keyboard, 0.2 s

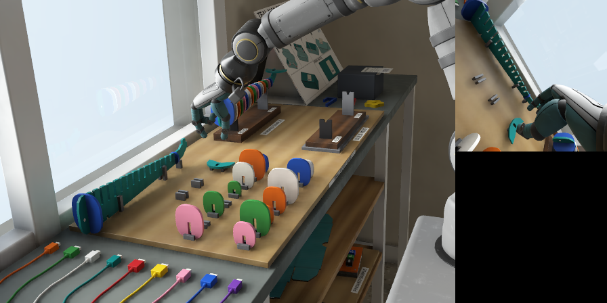R -48 349 1086, 9 97 22, -91 -1 42, 18, tips 13 18 104, 13 61 106, 5 38 64. Base. Camera 457, -2 34 94, 100 6 0

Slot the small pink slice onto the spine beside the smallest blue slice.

> d40 f2 s27
